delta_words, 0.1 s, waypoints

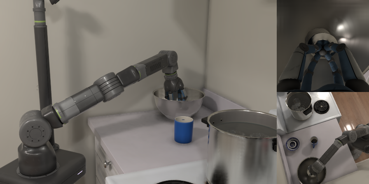R 198 532 1662, 24 96 17, 85 -12 -51, 17, tips 0 -16 145, 16 0 145, 0 17 145, -17 0 144. Camera 603, 0 27 96, 100 0 0

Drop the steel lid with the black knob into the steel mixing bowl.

R down 14 close 14t500509496i488499494m502489494r511500495
